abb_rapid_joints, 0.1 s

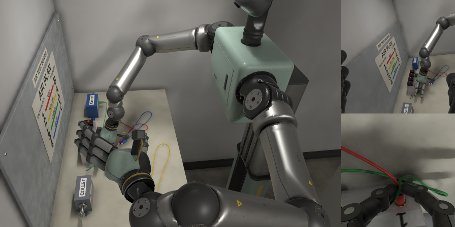R joints 73 29 -107 83 -46 -24 50, 605 -128 930, 34 9 -94, 1 100 10, 2, tips 0 -10 144, 23 93 137, 0 10 146, -23 93 137. L joints 28 79 2 93 -59 62 130, 508 359 1485, 28 -96 -10, -91 -23 -34, 126, tips 0 76 145, 23 -74 147, 0 -74 147, -23 -74 147. Torso joints 937. Base. Camera 472 839 1939, -15 -76 -63, -99 15 5
T_ROB_R: MoveAbsJ [73.2,29.0,-107.0,83.3,-45.9,-23.8,49.7], vmax, fine, tool0;
T_ROB_R: g_MoveTo 2.2;
T_ROB_R: Set_thumb [0.0,-9.8,144.0];
T_ROB_R: Set_index [23.0,93.4,136.6];
T_ROB_R: Set_middle [0.0,10.1,146.2];
T_ROB_R: Set_ring [-23.0,93.3,136.7];
T_ROB_L: MoveAbsJ [27.9,79.2,1.6,93.1,-59.2,62.4,130.4], vmax, fine, tool0;
T_ROB_L: g_MoveTo 126.1;
T_ROB_L: Set_thumb [0.0,75.7,144.9];
T_ROB_L: Set_index [23.0,-74.1,146.5];
T_ROB_L: Set_middle [0.0,-74.1,146.5];
T_ROB_L: Set_ring [-23.0,-74.1,146.5];
Set_torso [937.0];
Set_base [0.0,0.0,0.0];

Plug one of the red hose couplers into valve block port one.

T_ROB_R: MoveAbsJ [73.5,28.1,-106.6,81.0,-45.6,-22.9,48.9], vmax, fine, tool0;
T_ROB_R: g_MoveTo 0.0;
T_ROB_R: Set_thumb [0.0,16.3,127.7];
T_ROB_R: Set_index [23.0,86.4,140.6];
T_ROB_R: Set_middle [0.0,-30.0,117.6];
T_ROB_R: Set_ring [-23.0,86.2,140.7];
T_ROB_L: MoveAbsJ [28.9,79.4,0.1,92.8,-58.6,62.5,130.5], vmax, fine, tool0;
Set_base [0.2,0.0,0.0];
